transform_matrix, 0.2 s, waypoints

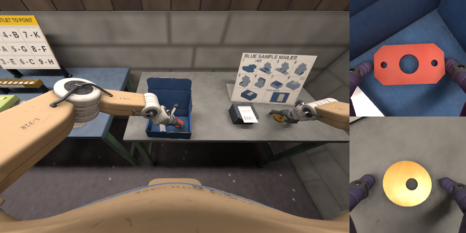R 508 -660 815, 46 -35 -82, -61 -79 0, 86, tips 0 -52 146, 0 51 147. L 474 -4 818, 43 -27 -86, -54 -84 -1, 95, tips 0 56 146, 0 -55 147. Base. Head 0 54. Camera 90 -2 1412, 58 0 -81, 0 -100 0
right matrix: 0.651 -0.607 0.456 0.508 -0.495 -0.795 -0.351 -0.660 0.575 0.003 -0.818 0.815; gripper: 0.086; thumb: 0.000 -0.052 0.146; index: 0.000 0.051 0.147
left matrix: 0.723 -0.544 0.426 0.474 -0.472 -0.839 -0.269 -0.004 0.504 -0.007 -0.864 0.818; gripper: 0.095; thumb: 0.000 0.056 0.146; index: 0.000 -0.055 0.147
base: 0.000 0.000 0.000
head: -0.001 0.948

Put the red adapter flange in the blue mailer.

right matrix: 0.652 -0.606 0.455 0.507 -0.497 -0.795 -0.347 -0.660 0.573 0.000 -0.820 0.814; gripper: 0.087; index: 0.000 0.052 0.147
left matrix: 0.732 -0.537 0.419 0.473 -0.464 -0.844 -0.269 -0.003 0.498 0.002 -0.867 0.817; gripper: 0.098; thumb: 0.000 0.057 0.146; index: 0.000 -0.058 0.147
base: 0.000 0.000 0.001
head: -0.013 0.943
